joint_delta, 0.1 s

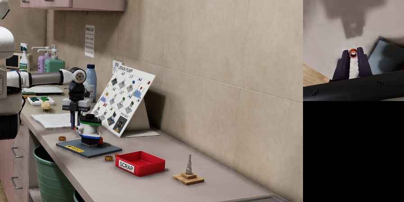R joints -89 99 86 91 81 94 -53, 641 375 965, 1 0 -100, 77 -63 1, 16. Torso joints 615. Base. Camera -60 -1390 1434, 51 84 -18, 86 -51 6

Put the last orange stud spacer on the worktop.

R497482520511519478495484
